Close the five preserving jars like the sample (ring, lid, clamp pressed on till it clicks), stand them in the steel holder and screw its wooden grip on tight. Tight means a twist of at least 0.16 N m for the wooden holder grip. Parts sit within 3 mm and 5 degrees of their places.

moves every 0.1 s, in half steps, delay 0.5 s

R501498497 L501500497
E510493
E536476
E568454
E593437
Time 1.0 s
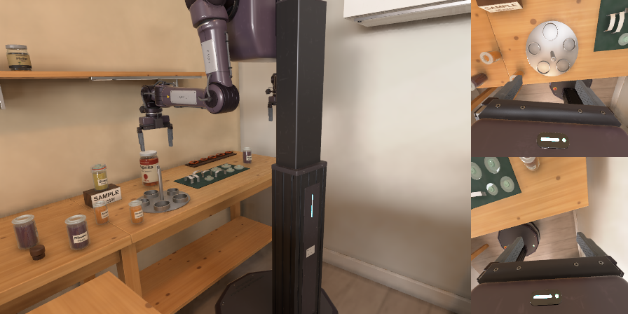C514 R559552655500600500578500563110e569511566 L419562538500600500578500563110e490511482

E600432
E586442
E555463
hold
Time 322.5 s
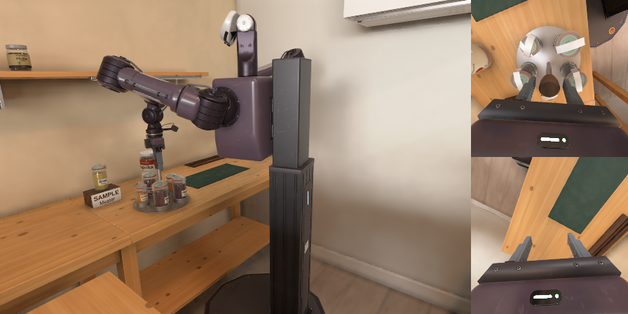C514 R515567657500600500401500512073e573476612 L416583545501600499563499422056e413490475

L501498498498396500500e497508503
L501498498500404500500
L501498498500420500500e501500504
L501500496500440500472e505490505
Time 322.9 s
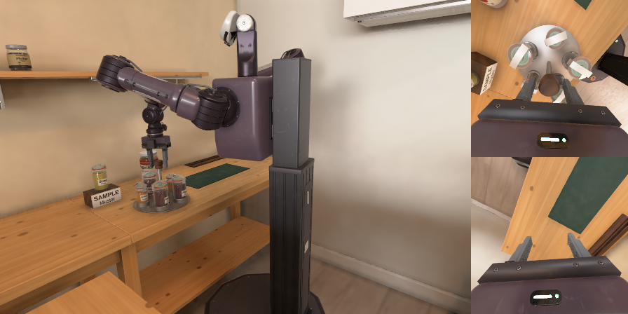C514 R516567657500600500401500512073e573476612 L416584545501600501600499494056e412490474

L501498498500468502500
L501498498500490500500
hold
hold
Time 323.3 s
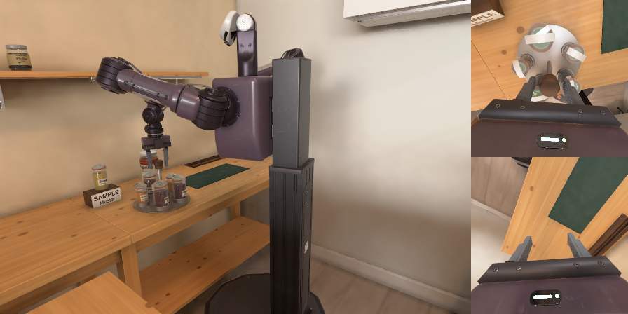C514 R516567657500600500401500512073e573476613 L416583545500600501576499564056e412491474

hold
L501500498500504500500
L501500498500524500500
L500500498500548500500
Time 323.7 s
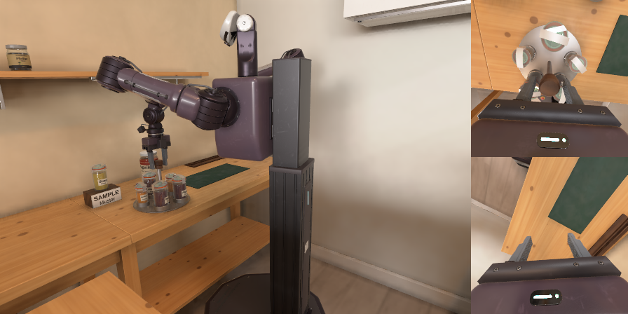C514 R516567657500600500401500512073e573476612 L416583545500600500561500579041e412491474

L500500498502570500500e508484506
L501500498502588500500
L501500498501602498500
L501500498501608498500e513478509
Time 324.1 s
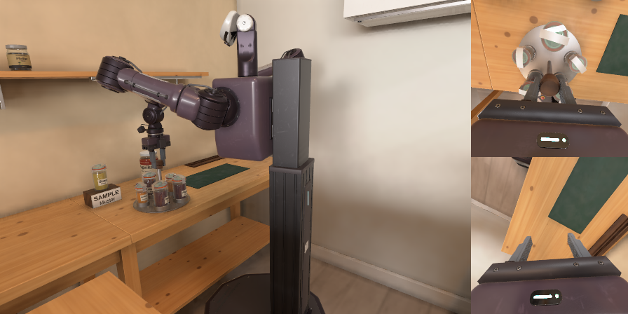C514 R516567657500600500401500512073e573476613 L416583545500600500564500577036e412490474

L501500498501610498500
L501500498501610498500
L501500498500610498500e516478515
L501500498499610496500
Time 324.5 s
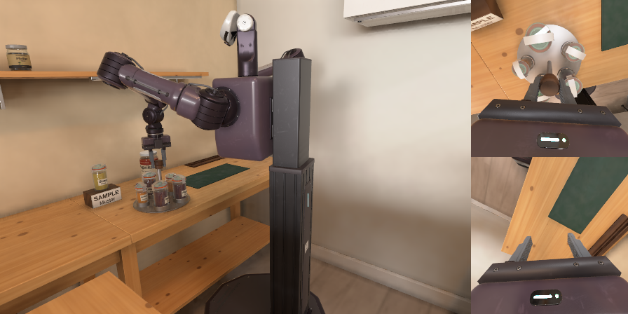C514 R516567657500600500401500512073e573476613 L416583545500600500595500530036e414487475

L501500498499610496500e519476518
L501500498499610496500
L503500497498610499500e510490516
L503500497498610499500
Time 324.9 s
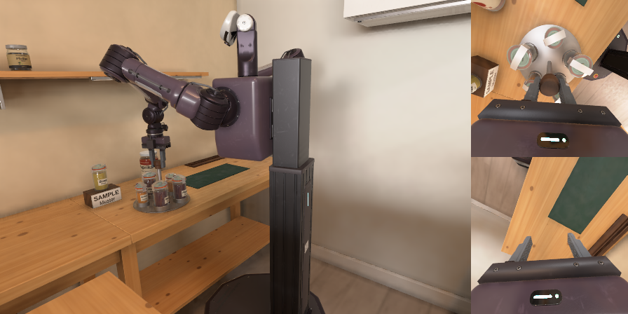C514 R515567657500600500401500512073e573476613 L416583545500600500586500449036e417481477

L503500497498612499500e503502512
L503500497498612499500
L503500497498610499500e502500510
L503500497500610498500e498506507
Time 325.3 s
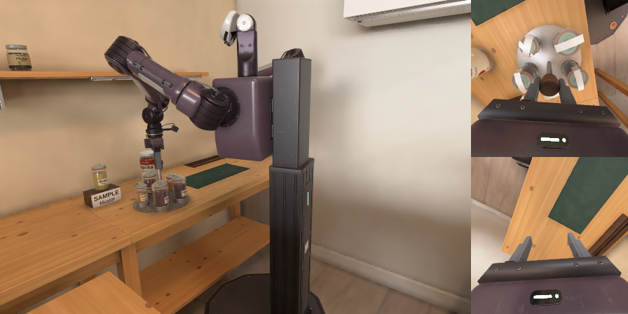C514 R516567657500600500401500512073e573476613 L416583545501600500520500402036e420477479

L503500497500610498500e500502508
L503500497500610500500e502500508
L503500495500610498500e501500506
L503500495500610498500e496506501
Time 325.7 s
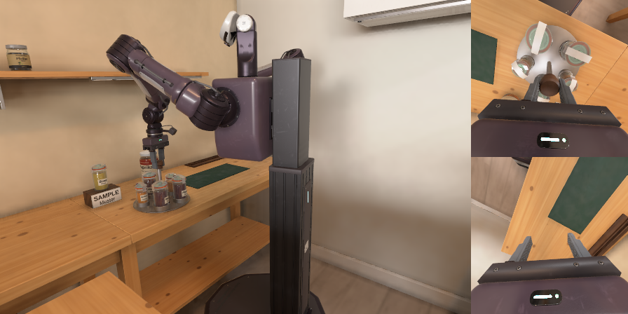C514 R515567657500600500401500512073e573476612 L416583545500600499440499420036e421476480

L503500495500610498500
L503500495500610498500e499504502
L503500495500610498500
L501500496500608498500e499504502
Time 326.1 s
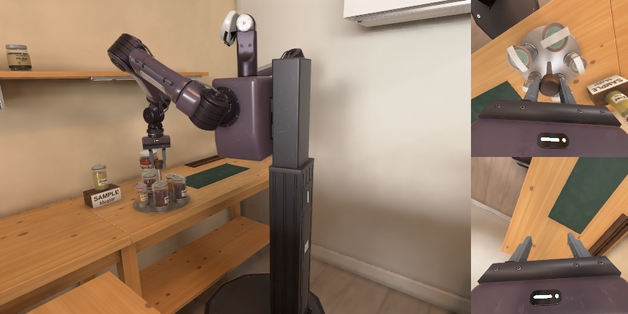C514 R515567657500600500401500512073e573476612 L416583545499600499400499491036e422475480

L501500496500604498500
L501500496500596498500
L501500496500580498500
L501500496498560499500
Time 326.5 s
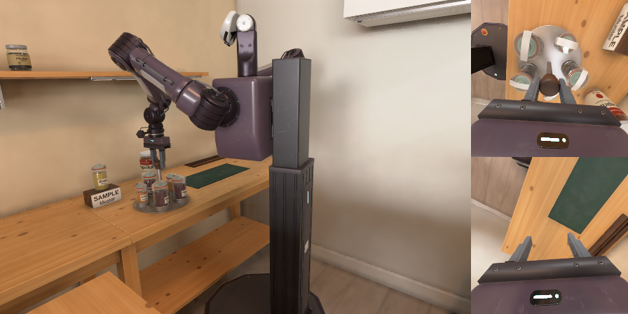C514 R516567657500600500401500512073e573476612 L416583545498600500426499568036e422475480

L501500496498532499500
hold
hold
L501500496498500500520
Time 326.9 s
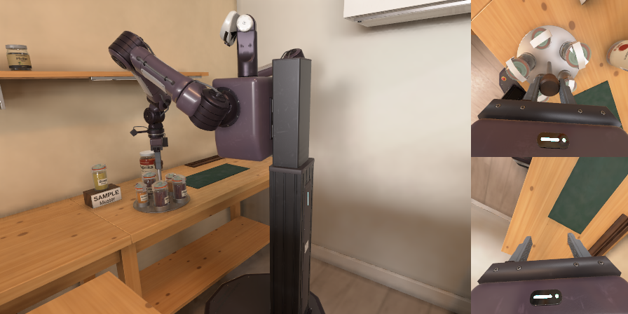C514 R516567657500600500401500512073e573476612 L416584545499600501493499600036e424473480

hold
hold
hold
hold
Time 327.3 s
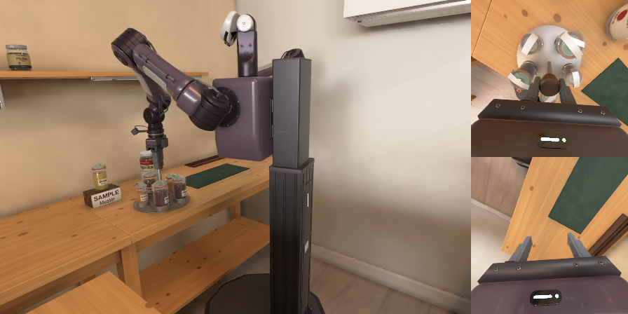C514 R516567657500600500401500512073e573476612 L416584545499600501514499599036e424472480

hold
L500498500500496500500
L500498500500478500500
L501498498500456500500
L501498498500432500500
L500500498500414500500
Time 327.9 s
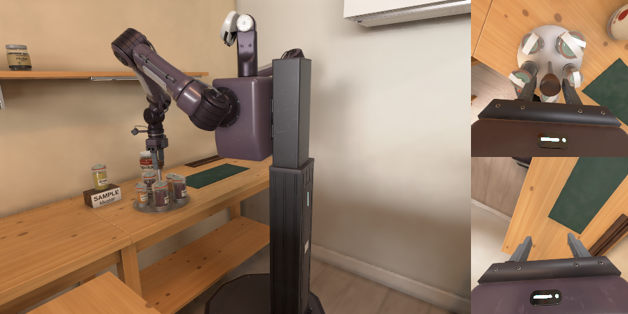C514 R515567657500600500401500512073e573476612 L416584545499600500514500599056e425472481

L500500498500402502500
L501500498500396502500
L501498498500394502500
L500498498500394500500e485522499
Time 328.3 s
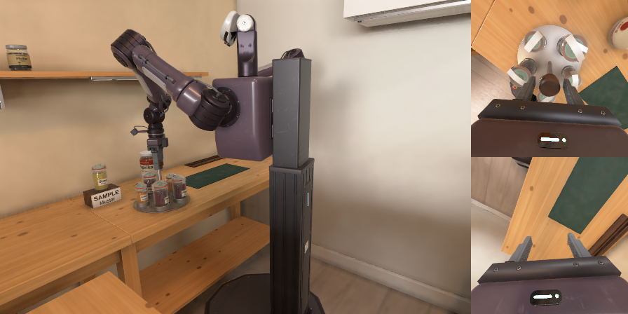C514 R516567657500600500401500512073e573476612 L417584545499600500490500599056e423474480

L500498498500394500500
L501500498499394502500
L501500498499394502500
L501498498500394500500
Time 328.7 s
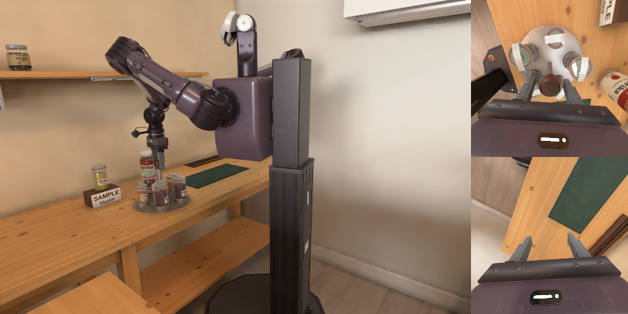C514 R515567657500600500401500512073e573476612 L416584545499600499425500566056e418480478

L500498498500394500500e489522496
L500500498500394502500
L501500498499400502500
L501498498500406500500e500502502
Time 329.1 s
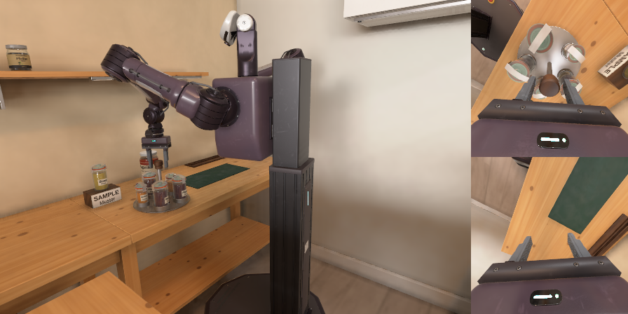C514 R516567657500600500401500512073e573476613 L416584545500600498400499491056e415485477

L501498498500424500500
L501498496500442500471
L501500496500468500500
hold
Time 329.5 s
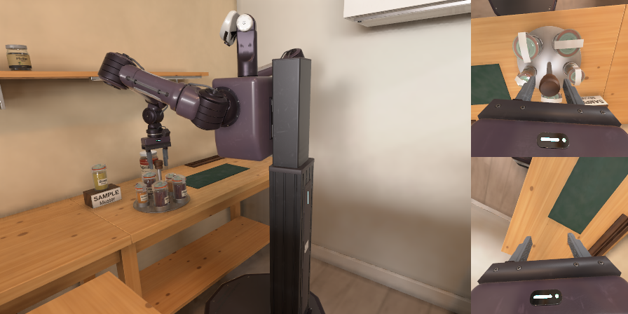C514 R515567657500600500401500512073e573476613 L416584545501600498438499422056e413490476

hold
hold
hold
L501498498500504500500
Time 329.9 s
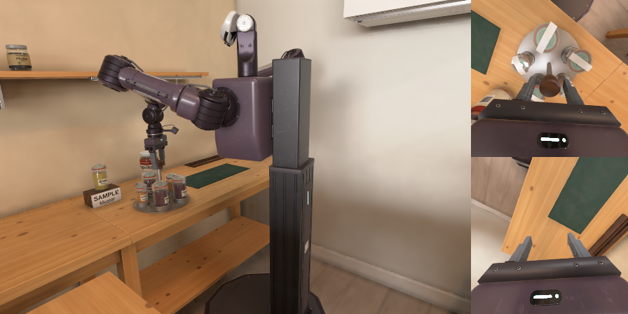C514 R516567657500600500401500512073e573476612 L416584545502600499485499401056e412491475

L501498498500522500500e506488509
L501498498500544500500
L501498498500566500500
L501498498502584500500
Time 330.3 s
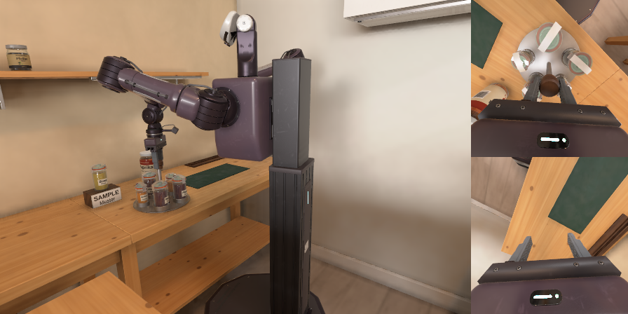C514 R516567657500600500401500512073e573476612 L416584545502600499486499401037e412491475

L501498498502596500500
L501498498502600500500e515476513
L501500498501602498500
L501500498501604498500
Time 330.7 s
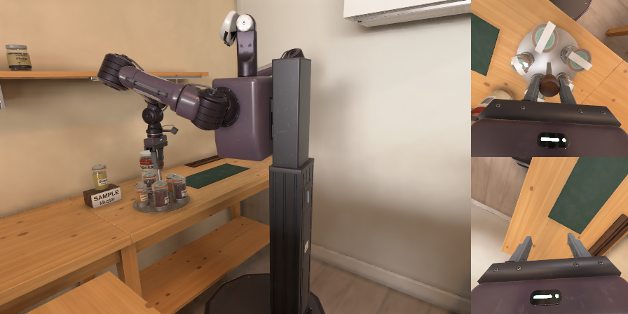C514 R516567657500600500401500512073e573476612 L416584545501600498464499407036e414488476

L501500498501604498500
L503500497501604498500e517476510
L503500497499604496500
L503500497499604496500
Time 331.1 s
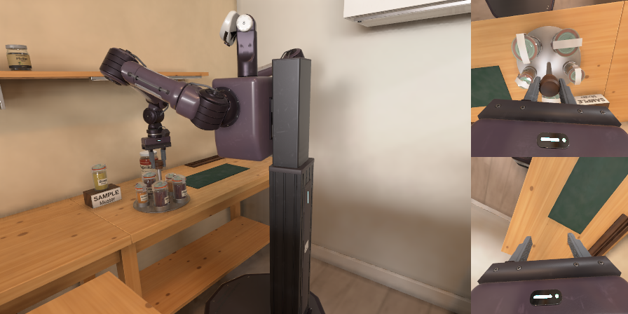C514 R515567657500600500401500512073e573476612 L416584545500600498411499455036e417483478

L503498497499604496500e510488506
L503498497501608498500e505494503
L503498497501604498500
L501500496500596500500
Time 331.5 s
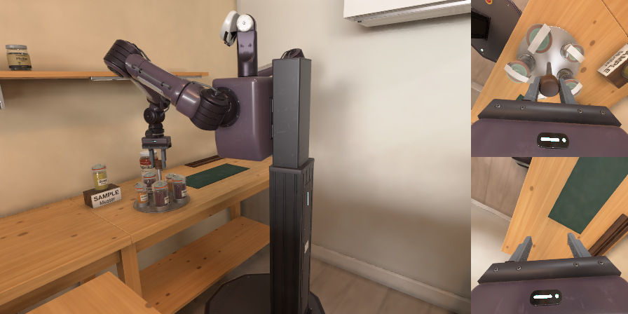C514 R515567657500600500401500512073e573476613 L416584545498600499405499531036e420477479

L501500496500580500500
L501500496500562498500
L501498496500536500500
hold
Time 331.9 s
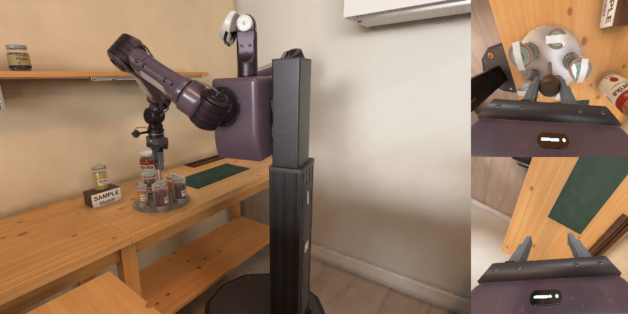C514 R515567657500600500401500512073e573476613 L416584545499600500453500588038e422475480

L501498496500506500500
hold
hold
L501498496500504500518
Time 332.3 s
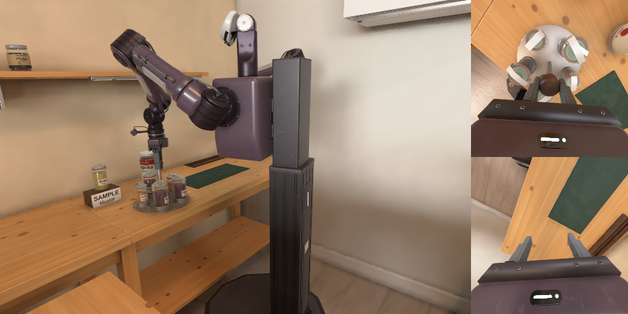C514 R516567657500600500401500512073e573476613 L416584545499600500501500600037e424472481

hold
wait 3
L500498498
L500486500
L502466500
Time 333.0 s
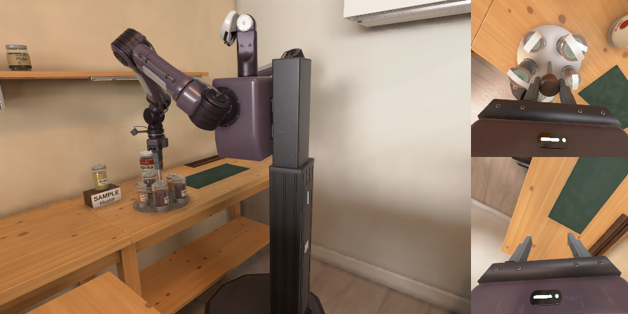C514 R516567657500600500401500512073e573476612 L416584545499600500503500600036e424472481

L501442496500500500516
L497424488
L484430469
L467458438
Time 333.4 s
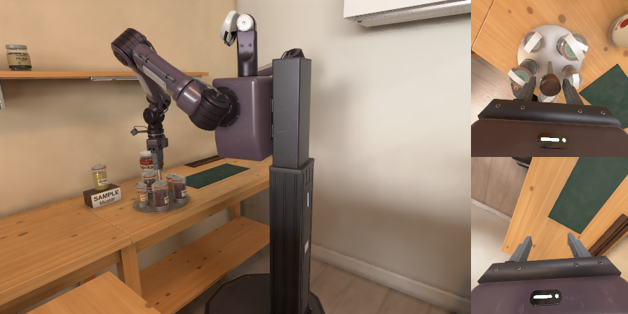C514 R515567657500600500401500512073e573476613 L416583545499600500505500600054e425471480

L456480418
L455488414
L462490425e496506441
L472494441e488518449
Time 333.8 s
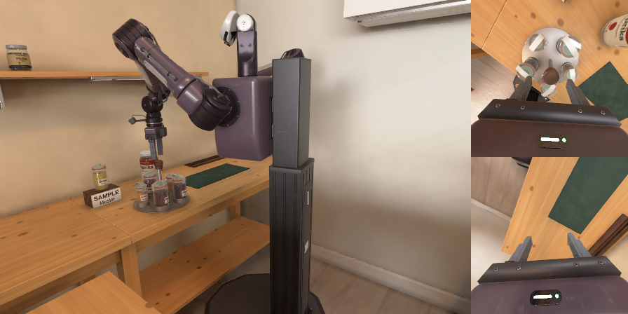C514 R516567657500600500401500512073e573476612 L415569542499600500505500600070e429465473

L482496461e488518468
L491498481
hold
hold
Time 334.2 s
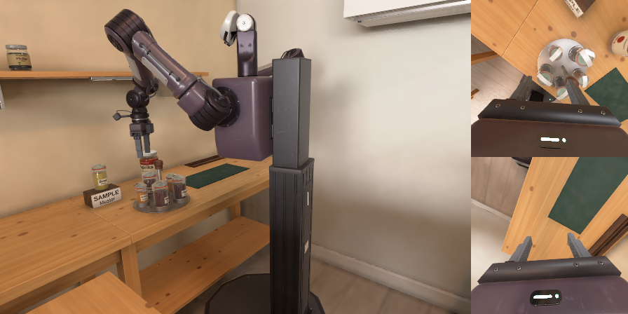C514 R515567657500600500401500512073e573476613 L406565525499600501505499600070e429464458

hold
hold
hold
hold
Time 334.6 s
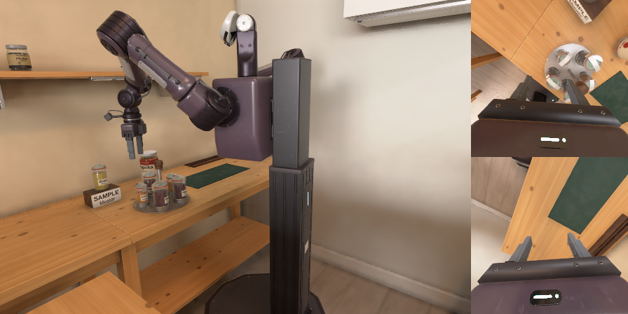C514 R515567657500600500401500512073e573476613 L403565520499600500505500600070e428466453

hold
hold
hold
hold
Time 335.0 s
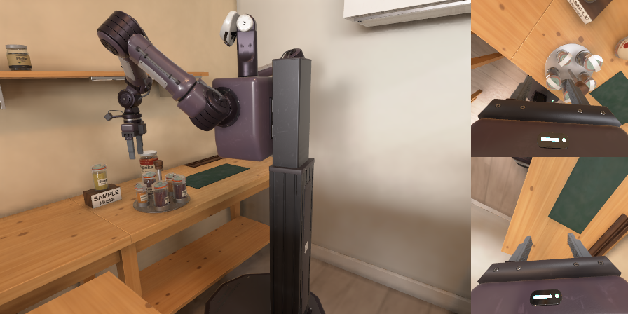C514 R516567657500600500401500512073e573476613 L403565520499600500505500600070e428466453

hold
hold
hold
hold
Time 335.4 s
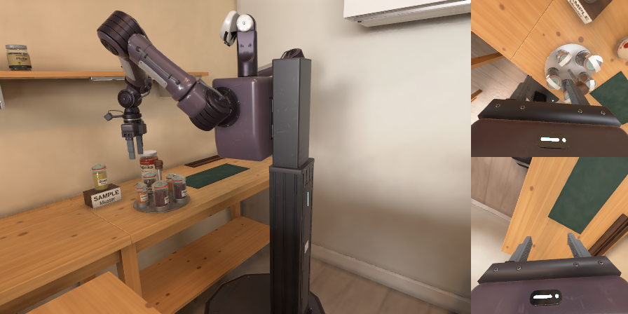C514 R516567657500600500401500512073e573476613 L403565520499600500505500600070e428466453

done
